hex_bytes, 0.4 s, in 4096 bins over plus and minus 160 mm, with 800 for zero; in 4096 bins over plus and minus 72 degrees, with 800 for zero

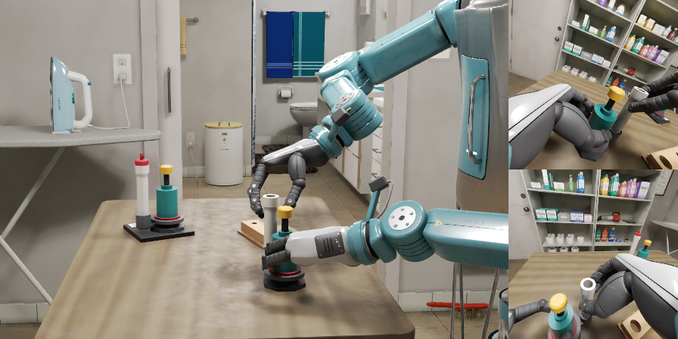R 29 306 1186, -24 81 -54, -92 -1 40, 26, tips 15 24 125, 21 66 126, 4 65 126. L 51 367 1129, -39 45 80, 90 1 44, 33, tips 22 -21 124, 22 -69 125, 5 -69 125. Base. Camera 1136, 0 20 98, 100 0 0

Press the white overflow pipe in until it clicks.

8A57F474D823662795A907FF8127FA8008017F38008137FA800800800800800800CEC800800800800800800800800800800800800
